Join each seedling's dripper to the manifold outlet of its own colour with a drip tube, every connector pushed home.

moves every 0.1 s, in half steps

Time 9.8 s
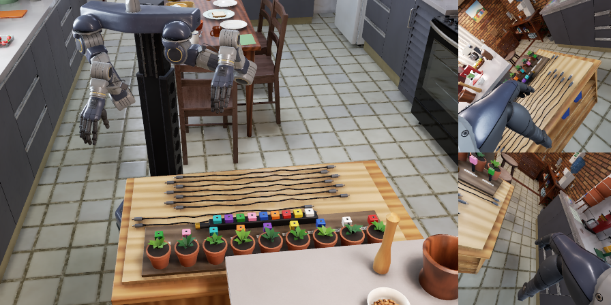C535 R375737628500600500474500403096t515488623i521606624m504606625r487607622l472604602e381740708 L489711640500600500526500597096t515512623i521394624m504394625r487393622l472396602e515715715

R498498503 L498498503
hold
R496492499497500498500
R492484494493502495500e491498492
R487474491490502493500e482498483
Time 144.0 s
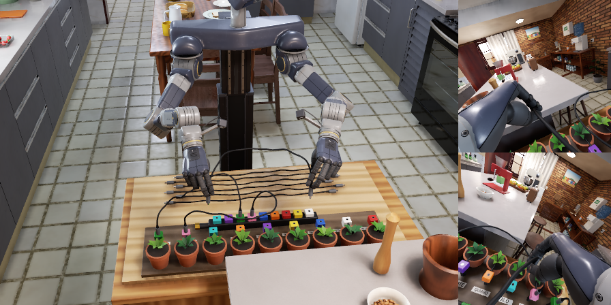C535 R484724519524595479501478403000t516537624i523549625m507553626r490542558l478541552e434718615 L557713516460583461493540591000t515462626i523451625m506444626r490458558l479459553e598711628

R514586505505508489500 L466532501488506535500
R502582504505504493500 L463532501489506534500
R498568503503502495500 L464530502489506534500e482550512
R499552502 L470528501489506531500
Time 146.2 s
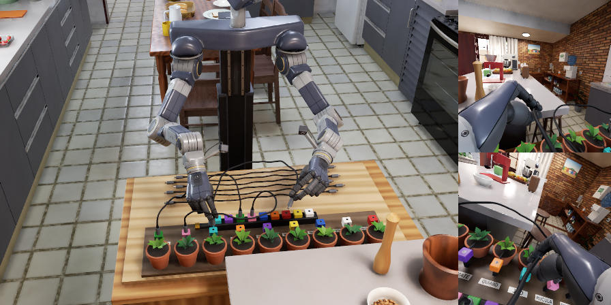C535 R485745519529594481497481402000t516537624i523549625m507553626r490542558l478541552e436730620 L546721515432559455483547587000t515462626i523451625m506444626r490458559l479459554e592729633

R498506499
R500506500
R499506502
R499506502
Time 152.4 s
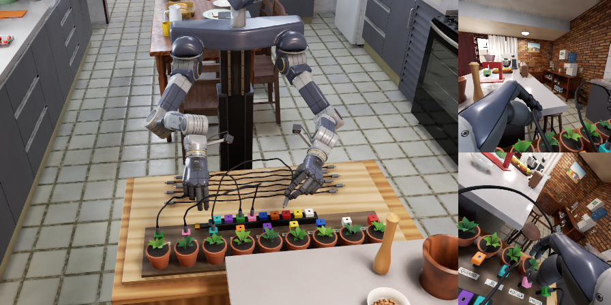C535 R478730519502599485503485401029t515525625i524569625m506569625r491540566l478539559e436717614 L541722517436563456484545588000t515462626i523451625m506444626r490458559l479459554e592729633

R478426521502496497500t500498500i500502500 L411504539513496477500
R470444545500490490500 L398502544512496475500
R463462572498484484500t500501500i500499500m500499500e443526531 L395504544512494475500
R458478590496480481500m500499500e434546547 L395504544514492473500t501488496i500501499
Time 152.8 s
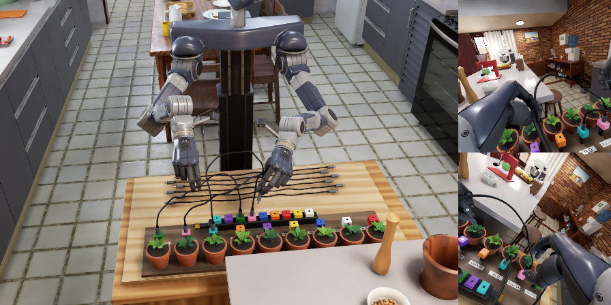C535 R471719530512598485511483402031t515524625i524570625m506570625r491540566l478539559e429716617 L520724526450578461489539591000t515462626i523451625m506444626r490458559l479459554e587727629

R457484599497476479500i499500500 L395504544514494473500t501487496m500506497r500500499
R456488603497474479500t500501500i500499500m500499500 L396504543514494473500l500499499e433460464
R457488602497476479500i501500500 L399508542515494474500t501489497i500500499m500505498l500500499e426454467
R460488598499476477500t501505499i500498500m500498499 L407514541513496477500e421460473
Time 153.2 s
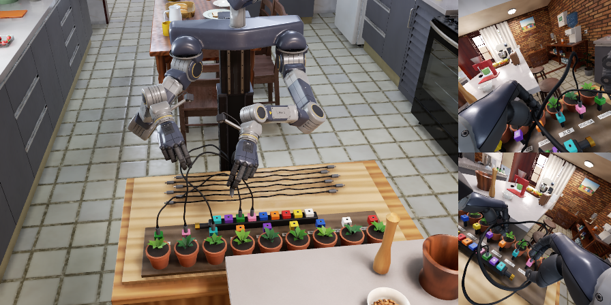C535 R462716552530594485525478406029t515525625i524569625m506569625r491540566l478539559e417729630 L498726535469589468491531595000t515462626i523452625m507444626r490458558l478459553e572719622

R463490591499478480500t500501500i500498500m500499500 L418524536514498480500t501490497r500500501l500501501e426470484
R473494569498484484500t500504499m500498499 L445550523512500489500
R487494544500490490500t500499500m500500501 L475572512509504497500r500500502l501500502
R498496521501494496500 L497578505509506501500
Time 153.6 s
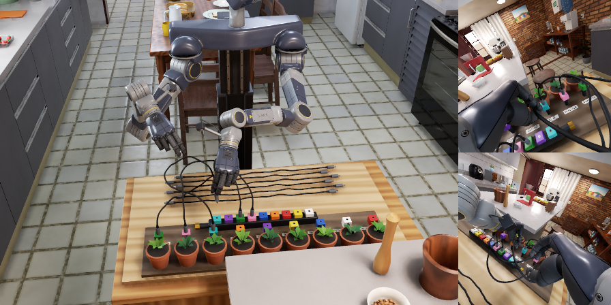C535 R457714564540591488532474409024t515528624i524567625m506567625r491540566l478539559e413736639 L487736539475594475494525597000t515462626i523452625m507444626r490458560l478460554e562718621

L503568502507506505500
L503554502505504503500
L501544503505502503500
R499500504 L499528504
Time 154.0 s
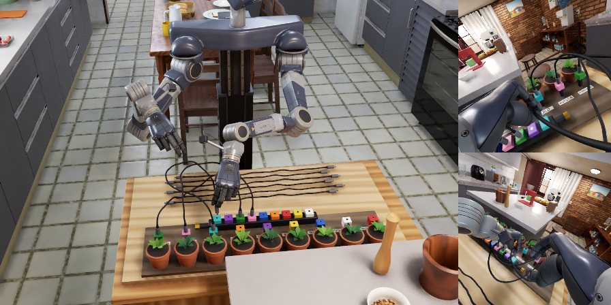C535 R457714565541591488533474409026t515527624i524567625m506568626r491540566l478539559e413736639 L487750539472594481497519598000t515462626i523452625m507444626r490458560l479460555e562724623

Rm500500499 L501516503501502503500
L504506501
hold
R503498502
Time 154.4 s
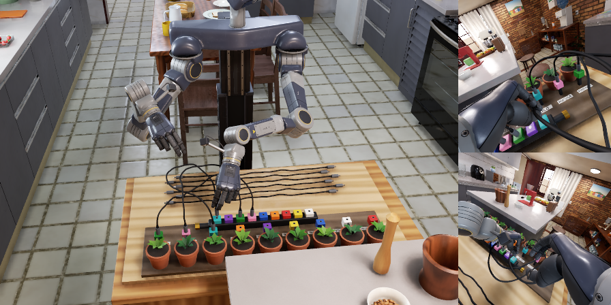C535 R457715565541591488533474409026t515527624i524567625m506568625r491540566l478539559e413736639 L487751539471594481497519598000t515462626i523452625m507444626r490458560l479460555e562725624

hold
hold
hold
hold
R505498503
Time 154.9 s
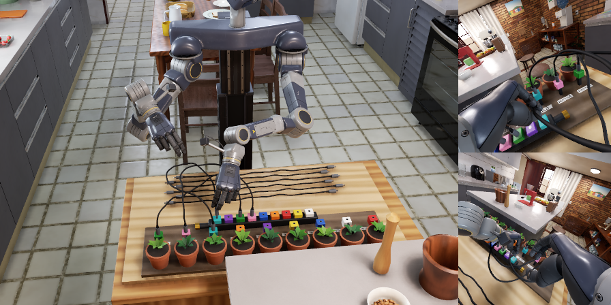C535 R457715565541591488533474409026t515527624i524567625m506568625r491540566l478539559e413736639 L487751539471594481497519598000t515462626i523452625m507444626r490458560l479460555e562725624

L503500502
hold
hold
L502498504
Le501492496
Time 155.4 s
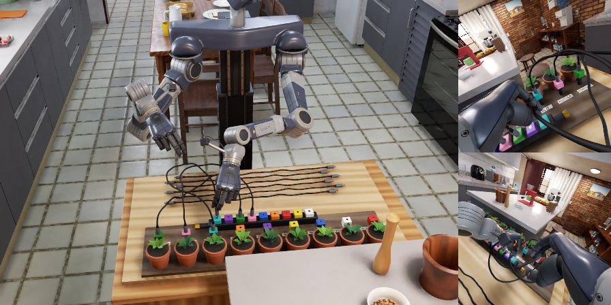C535 R458714565541591488533474409026t515527624i524567625m506568625r491540566l478539559e413736639 L487752539471594481497519598000t515462626i523452625m507444626r490458560l479460555e562726624

L501498506503500499500
L500500507504500501500
L499502509504500501500
L500504507
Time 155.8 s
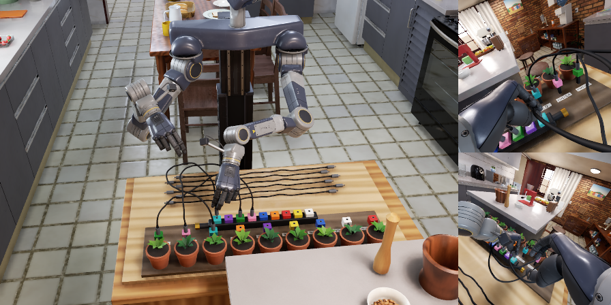C535 R457715565541591488533474409026t515527624i524567625m506568625r491540566l478539559e413736639 L487752540471594483497517599000t515462626i523452625m507444626r490458560l479460555e562725623

L501504506
L502504504
L502504504
L502504501
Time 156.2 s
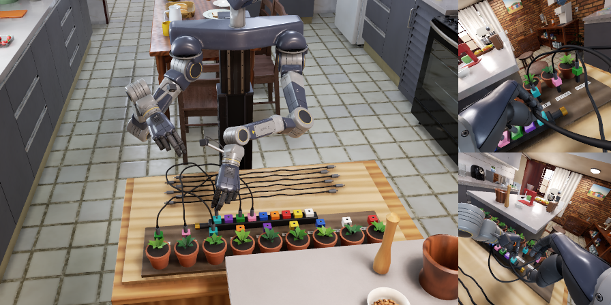C535 R457714565541591488533474409026t515527624i524567625m506568625r491540566l478539559e413736639 L487753541471594483497517599000t515462626i523452625m507444626r490458560l479460555e562725624

L502506501
L501506503
L502506504
L502508504
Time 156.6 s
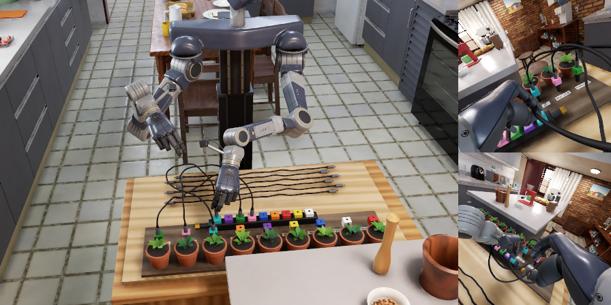C535 R457714565541591488533474409026t515527624i524567625m506568625r491540566l478539559e413736639 L487754541471594483497517599000t515462626i523452625m507444626r490458560l479460555e562726624

hold
L502506501499500494500t501488497
L500508500498500484500r500500499l500500499
L500508500496500478500t501487496i499501499r500500498
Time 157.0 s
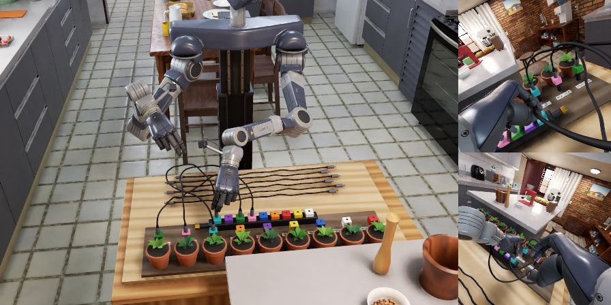C535 R458714565541591488533474409026t515527624i524567625m506568625r491540566l478539559e413736639 L487755540476595482498518598000t515462626i523452625m507444626r490458560l479460555e561725623

L503510499495500475500m499506498l500499498
L503512499495500475500t501487496r500500498
L504512498496498473500
L506512499497498479500i500501499r500499499
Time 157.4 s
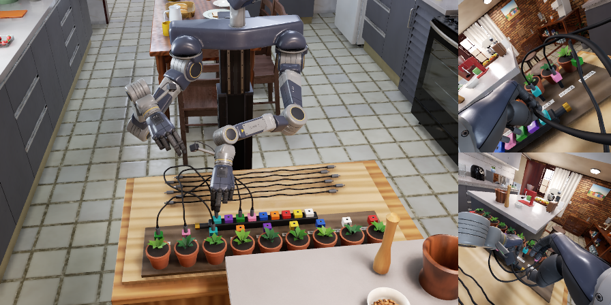C535 R457714565541591488533474409026t515527624i524567625m506568625r491540566l478539559e413736639 L486755540493597478502522598000t516462626i523452625m506445626r490458558l478459553e555721622

hold
hold
hold
hold
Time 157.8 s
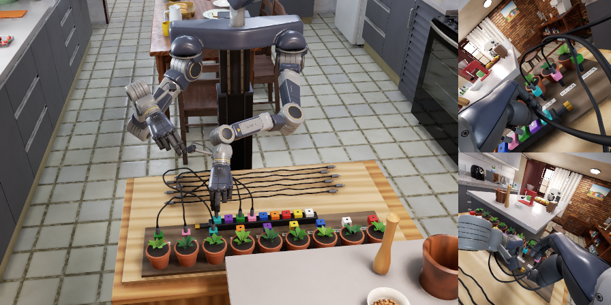C535 R457714565541591488533474409026t515527624i524567625m506568625r491540566l478539559e413736639 L486755540497597478503523597000t516462626i523452625m506446626r490457558l478459553e554720622

hold
hold
hold
L509512497t500485496i500501499m500505497l500500499
L513514495t500484495i499502499m500506497r500500499
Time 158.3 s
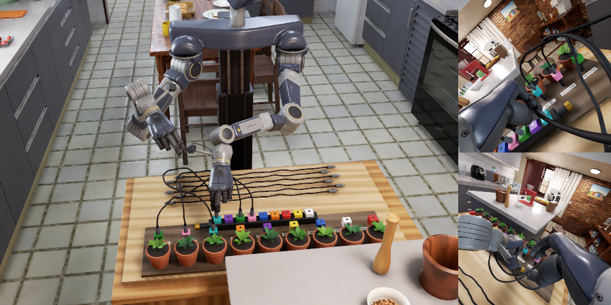C535 R457714565541591488533474409026t515527624i524567625m506568625r491540566l478539559e413736639 L487755540497597478503523597000t516461626i523452625m506446626r490457558l478459552e554720622

L514518493
L513524495r500500499
L512532496
L512536496
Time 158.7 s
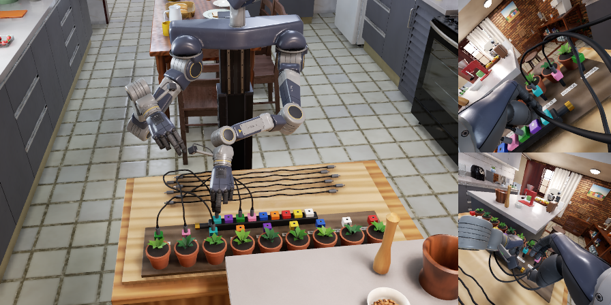C535 R457714566541591488533474409026t515527624i524567625m506568625r491540566l478539559e413736639 L487756539496597477503523597000t517461626i523452625m506446626r490457557l478459552e554721622

L512538496
L511534498
L511534498
L512534496502498497500
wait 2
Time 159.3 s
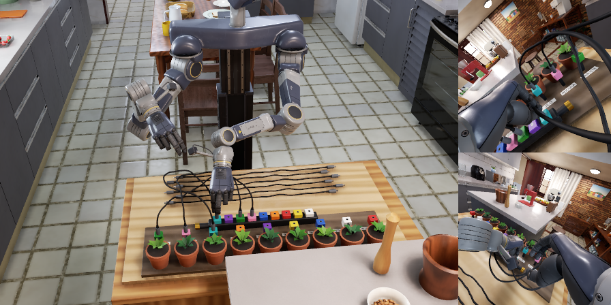C535 R457714566541591488533474409026t515527624i524567625m506568625r491540566l478539559e413736639 L487757539496597477503523597000t517460625i523452625m506445626r490457557l478459552e554721622

L511530498
L510524500
L507514500501500498500
L506504502500500500500r500499499l500500499
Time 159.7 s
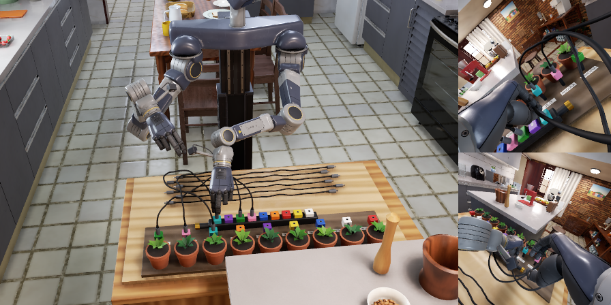C535 R457715565541591488533474409026t515527624i524567625m506568625r491540566l478539559e413736639 L487756539497597477503523597000t517460626i523451625m506445626r490457557l478459551e554721622

L505498503t499490496i501498500m500504497r500500501l500500501e507494497
L505494503t499496498i501497500m500502498r500500504l500501503
L507492505t498507499i502487501m500493499r500501506l501502507
L509490504t498501499i501493500m500498500r500501504
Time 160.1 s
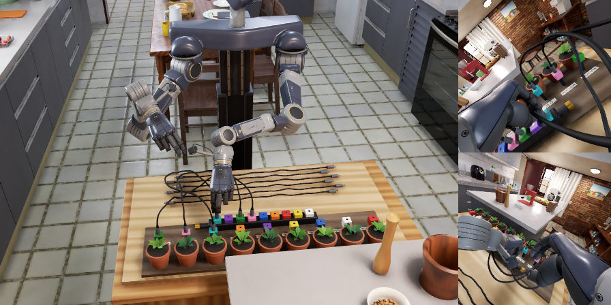C535 R457714565541591488533474409026t515527624i524567625m506568625r491540566l478539559e413736639 L488756539497597477503523597004t516463625i524445626m506442625r490458561l478461556e555720622

L518488502t498510499i500485498m500491500r500501503
L525484502t499503500i499495499m500498500l500500502
L529472500504500501500t500510500i499491500m500491500r500500502
L524458500509500501500t500504500i500497500m500496500r500500502
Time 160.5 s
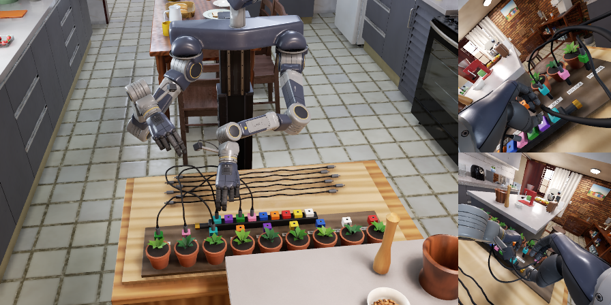C535 R458714565541591488533474409026t515527624i524567625m506568625r491540566l478539559e413736639 L493751539497598479503521598021t515471624i523435625m506435625r490459564l478461559e559720622

L520442499511500502500t500506500i500495500m500494500
L514432500512500501500r500501501
L513424502509500501500t500504500i500497500m500497500r500501501
L511420502506500502500i500497500m500497500
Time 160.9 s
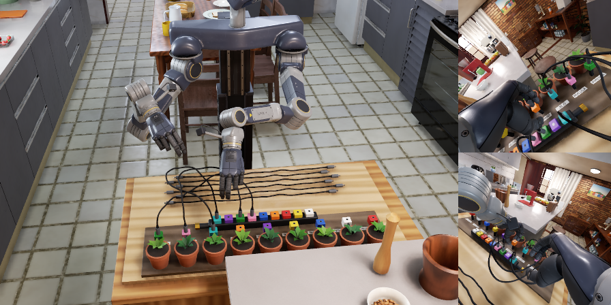C535 R457714565541591488533474409026t515527624i524567625m506568625r491540566l478539559e413736639 L495736539495599486503514599029t514476624i524431625m506431625r490460566l478461559e559713619

L513420502e498452489
L512426503t501501500e497456491
L511442502e497464493
L506462502t500501500e495478497
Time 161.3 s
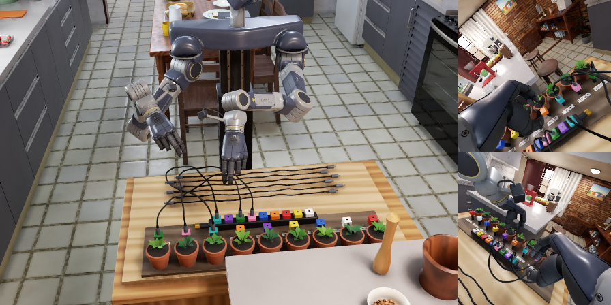C535 R458714565541591488533474409026t515527624i524567625m506568625r491540566l478539559e413736639 L497722539495599487502513599032t515477624i524429625m506429625r490460566l478461559e559704617

L504482501
hold
L502500504
hold
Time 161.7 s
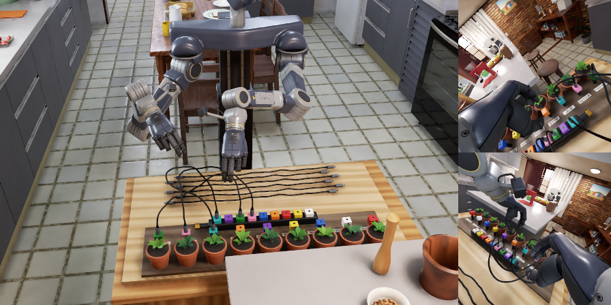C535 R457714565541591488533474409026t515527624i524567625m506568625r491540566l478539559e413736639 L497721539495599487502513599033t515477624i524429625m506429625r490460566l478461559e559703617

L507500505t500499500i500499500
R510498510503500502500 L518504510t500499500i500500501
R524498519506500502500 L532508517501500498500i500499500
R543498529509500504500 L557514529t500496500i500502500m500502500
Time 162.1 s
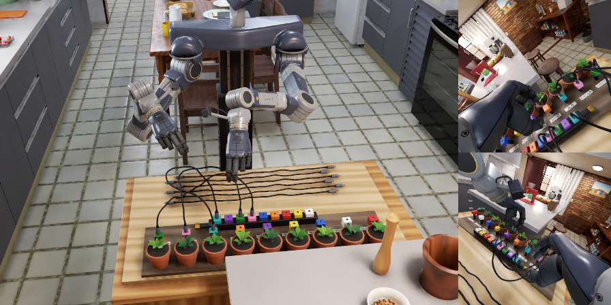C535 R460714567540591491533477408026t515527624i524567625m506568625r491540566l478539559e413736639 L502722541496599487503513599032t515476624i524429625m506429625r490460566l478461559e562705617

R558498539514500505500 L578520538503498499500t500499500i500503500
R568498549517500507500 L592524543504496501500t500497500i500503500e581538519
R573498552519500508500 L595526545t499500500i500502500m500502500
R574500551517500507500e513478470 L592532546504498498500t500497500
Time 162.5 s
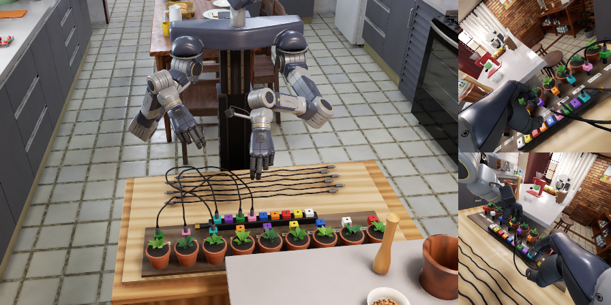C535 R473715576536593502534489406026t515527624i524567625m506568625r491540566l478539559e416733634 L519727549496599489501511599027t515474624i524432625m506431625r490460566l478461559e580714622

R574506548514498507500 L591534545506498499500t500500501i500501500
R571518538512498508500 L588536545506498499500t501496500i500502500m500501500
R571530527506498509500 L589538544504498498500t500499500i500501500e564542551
R570544514500498510500 L589542544504498498500t500501500i500501500m500501500e561540556
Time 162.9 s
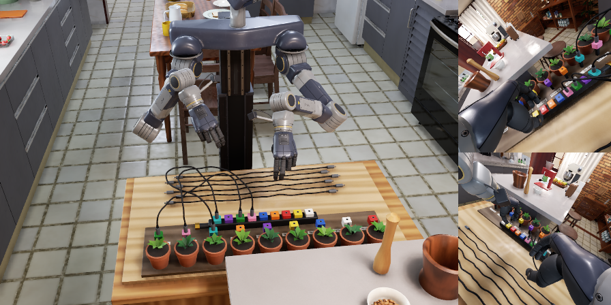C535 R490720585529595510535499406026t515527624i524567625m506568625r491540566l478539559e421731628 L541736560498600492499508600023t515471625i524433625m506433625r490460566l478461559e595724632

R570554507495498511500 L589542544504498498500t500501500i500501500m500501500e558540561
R568558503495498511500 L589540544504498498500e551540564
R568556503493498510500 L587538542504496501500t500499500e543540568
R568558503492496512500 L586540544504496501500i500501500m500501500e538538572
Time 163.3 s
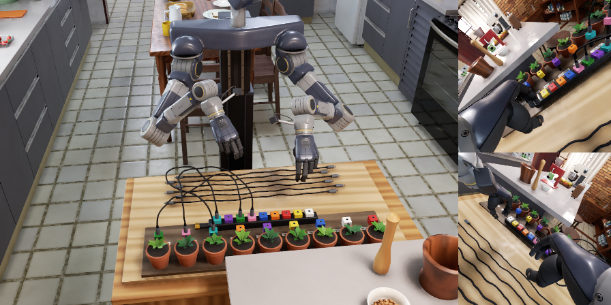C535 R505733585521598506537498407026t515527624i524567625m506568625r491540566l478539559e428734627 L560746569498600495497505600023t515472625i524434625m506434625r490460566l478461559e606733646

R568558503492496512500 L586540544504498498500i501500500m500499500
R567558502493498510500 L586540544504498498500t500495499i500502500m500502500
R567558502493498510500 L587540542504498498500t500498500
R567558502492498512500e541502489 L587540542504498498500t500496499e516528576
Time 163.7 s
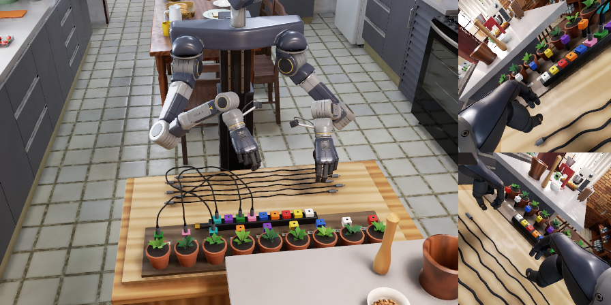C535 R520746585512599502539497408026t515527624i524567625m506568625r491540566l478539559e437737625 L580755578499600497495503600018t515469624i524436625m506436625r490460566l478461559e612742664

R565556503492498512500e542498488 L584540543504498498500t500501500i500501500m500502500e510524574
R560552504493498510500 L581538541503498499500t500497499i500502499e504522568
R551546503494498508500 L573534538503498499500t500502500i500501500m500499500e500518560
R535532502497498505500 L555526530503498499500t500501500m500500501
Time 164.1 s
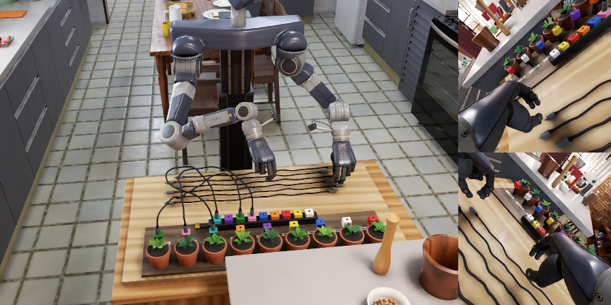C535 R532757585504600498541496409026t515527624i524567625m506568625r491540566l478539559e446737622 L597763587500600499494501600016t515468624i524437625m506436625r490460566l478461559e613747679

R519518501498498503500 L534514518t500502501m500500501
R506508502 L513506509m500501500
hold
hold
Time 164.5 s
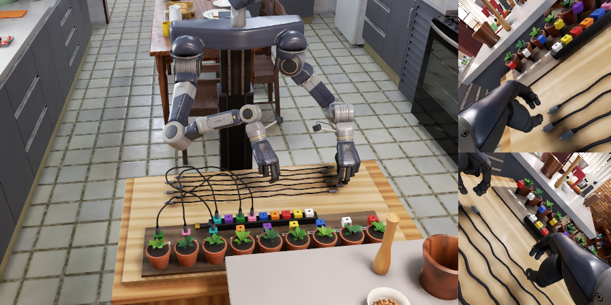C535 R534759585503600497542496409026t515527624i524567625m506568625r491540566l478539559e449737622 L600764588500600500493500600017t515470625i524437625m506437625r490460566l478461559e612748683

hold
L499498502
hold
R496498499 L497498501
hold
R494498501
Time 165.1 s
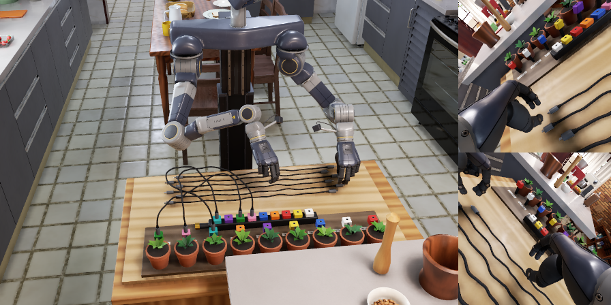C535 R534758585503600497541496409026t515527624i524567625m506568625r491540566l478539559e448737622 L600764588500600500493500600017t515470625i524437625m506437625r490460566l478461559e612748683

hold
hold
hold
L492506502
L486514500
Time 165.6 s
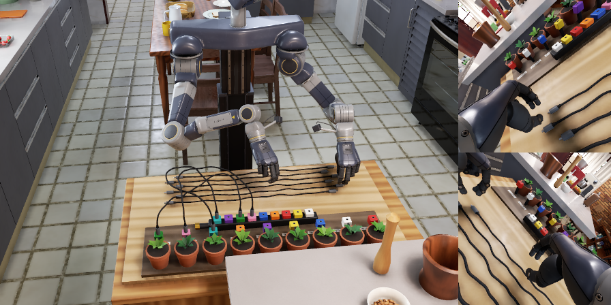C535 R534758585503600497541496409026t515527624i524567625m506568625r491540566l478539559e448737622 L600765588500600500493500600017t515470625i524437625m506437625r490460566l478461559e612748683

L478526500
L476534500
L478534500
L484530502
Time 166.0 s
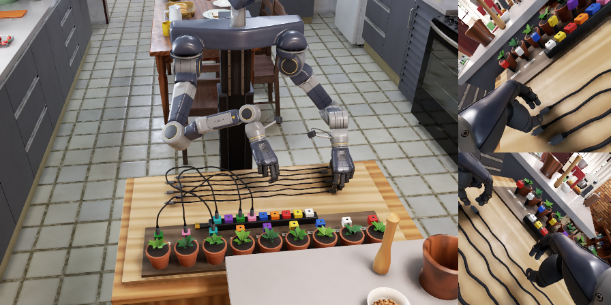C535 R534758585503600497541496409026t515527624i524567625m506568625r491540566l478539559e448737622 L595772588500600500493500600017t515470625i524437625m506437625r490460566l478461559e608752684

L492524502
L496518502
L496512502
L499508502
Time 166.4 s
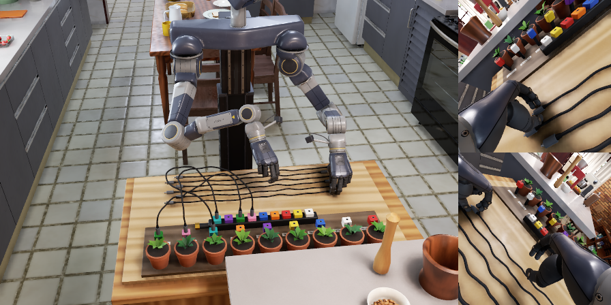C535 R534758585503600497541496409026t515527624i524567625m506568625r491540566l478539559e448737622 L594776588500600500493500600017t515470625i524437625m506437625r490460566l478461559e606754685

hold
hold
Lt500495500i500504500m500504500
Lt500494500i500505500m500505500
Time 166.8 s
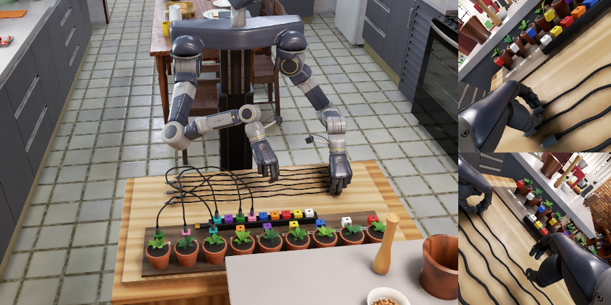C535 R534758585503600497541496409026t515527624i524567625m506568625r491540566l478539559e448737622 L594777588500600500493500600016t515469625i524438625m506438625r490460566l478461559e605754685

Lt500494500i500505500m500505500
Lm500505500
Lt500494498i499502499m500502499
Lt501488496i499505498m500504497r500500498l501500498
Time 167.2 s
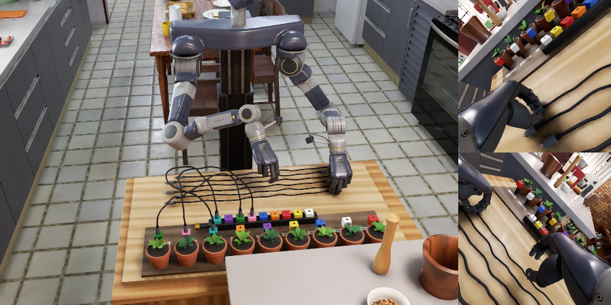C535 R534758585503600497541496409026t515527624i524567625m506568625r491540566l478539559e448737622 L594777587500600500493500600009t515466625i524441626m506442626r490460566l478461559e606754685

Lt501482493i498508497m499507496r500500497
Lt501482493m499508496l501500497
Li499509497m499509496r500500497
Lr500500497l501500498
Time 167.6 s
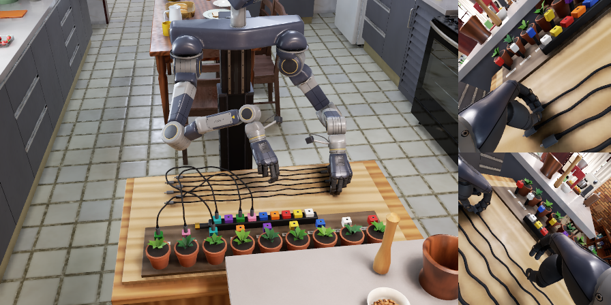C535 R534758585503600497541496409026t515527624i524567625m506568625r491540566l478539559e448737622 L594777587500600500493500600007t515464624i523441625m506442625r490460562l479461556e605754685

Lr500500497l500500498
Li498509497r500500497l500500498
hold
Lt502483494r500499497l500499498
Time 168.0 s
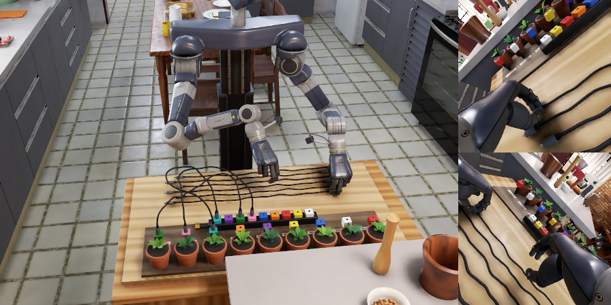C535 R534758585503600497541496409026t515527624i524567625m506568625r491540566l478539559e448737622 L594777587500600500493500600007t515464624i524442625m506442625r491460559l479461554e605754685

hold
hold
L498490503r499499499l500499499
L497476501e516488491
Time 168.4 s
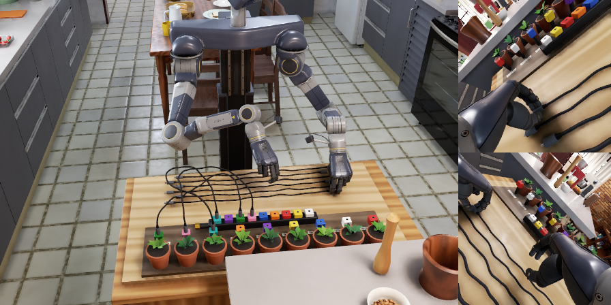C535 R534758585503600497541496409026t515527624i524567625m506568625r491540566l478539559e448737622 L594776588500600500493500600007t515464624i524442625m506442625r490459557l478459552e606754685

L498454499497502501500e525480485
L498434496492506504500r500498499l500499499e527478485
L498416492486510507500e526476486
L500402486480512511500e526474486
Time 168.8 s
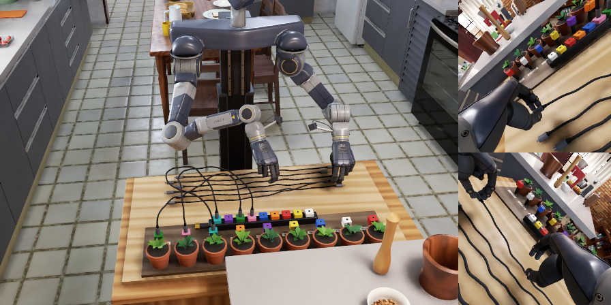C535 R534758585503600497541496409026t515527624i524567625m506568625r491540566l478539559e448737622 L594760585496600492498508600007t515464624i524442625m506442625r490457556l478458551e611749683

L500396483478512511500e526472484
L500398483477512513500e524472482
L500398483477514513500e524472482
L500398483477514513500e522470479
